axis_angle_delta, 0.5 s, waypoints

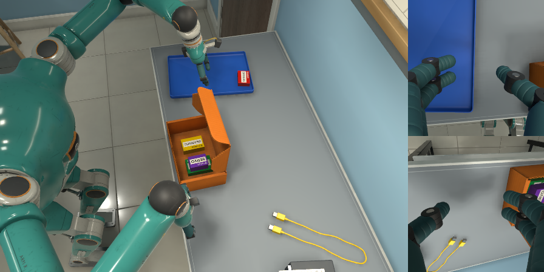R 505 -246 133, 14 26 -96, -23 95 22, 66, tips 0 -42 145, 12 41 147, -12 40 147. L 570 249 118, 26 0 -96, 5 -100 2, 50, tips 0 34 145, 12 -33 146, -12 -33 146. Base. Camera 524 -587 991, 3 56 -83, 100 -4 1

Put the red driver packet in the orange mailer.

right position: 0.0 0.0 0.0; gripper: 6.6; thumb: 0.0 0.0 0.1; index: 0.0 0.0 0.0
left position: 13.9 8.1 -0.7; rotation: 0.01 -0.62 -0.79 8.3; gripper: 5.0; thumb: 0.0 0.1 0.0; index: 0.0 0.0 0.0; middle: 0.0 0.0 0.0
base: 0.0 0.0 0.0
